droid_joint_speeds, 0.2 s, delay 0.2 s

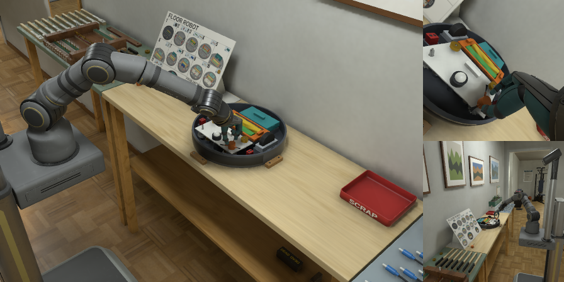R joints 56 44 18 78 25 35 -64, 517 -320 90, 1 1 -100, 100 2 1, 15, tips 12 20 104, 13 59 105, 5 36 61. Torso joints 556. Base. Camera -286 -1152 922, 53 61 -59, 76 -65 1

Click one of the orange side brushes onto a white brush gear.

[0.00, 0.00, 0.00, 0.00, 0.00, 0.00, 0.00, 0.94, 0.000, 0.012, 0.000, 0.000, -0.019, 0.000, 0.000, 0.000, 0.000, 0.000, 0.000, 0.000, 0.00]
